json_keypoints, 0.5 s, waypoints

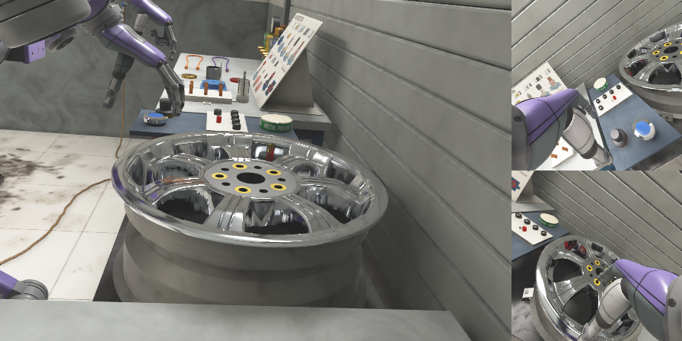R 419 -26 985, 0 0 -100, 100 0 0, 96, tips 15 -12 123, 21 106 124, 4 106 125, -13 107 122. L 398 351 1017, 0 0 -100, -100 0 0, 46, tips 15 -3 126, 15 -85 126, 7 -44 75, -10 -40 67. Base. Camera 525 -830 1197, 12 92 -37, 99 -9 10
{"right": {"points": [419.3, -25.9, 1105.0, 361.2, -25.9, 985.1, 477.2, -25.9, 985.0], "thumb": [14.9, -12.0, 123.1], "index": [21.1, 105.6, 124.2], "middle": [3.9, 106.3, 125.3], "ring": [-12.6, 106.7, 121.6]}, "left": {"points": [397.6, 350.9, 1137.0, 364.4, 350.9, 1017.0, 430.7, 350.9, 1016.9], "thumb": [15.2, -3.5, 125.5], "index": [15.0, -85.5, 125.7], "middle": [6.6, -44.0, 74.9], "ring": [-10.1, -40.4, 66.6]}, "base": [0.0, 0.0, 0.000]}

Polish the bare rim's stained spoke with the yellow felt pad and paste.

{"right": {"points": [419.4, -25.9, 1105.0, 361.3, -25.9, 985.0, 477.3, -25.9, 984.9]}, "left": {"points": [397.5, 350.9, 1137.2, 370.5, 350.9, 1017.2, 424.6, 350.9, 1017.2], "thumb": [15.6, -14.6, 124.2], "index": [16.1, -71.4, 124.6], "middle": [6.6, -43.5, 73.8], "ring": [-10.1, -40.4, 65.1]}}
